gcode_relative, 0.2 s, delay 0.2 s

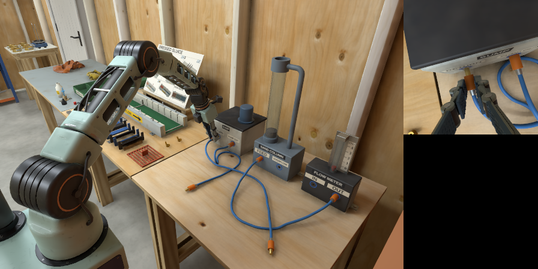R 704 238 65, 34 -1 -94, 0 -100 1, 17. Base. Camera -15 -490 670, 58 64 -50, 74 -67 -2

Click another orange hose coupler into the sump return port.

G91 G1 X9.2 Y-0.8 Z0.0 A0.0 B0.0 C0.0 S0.0
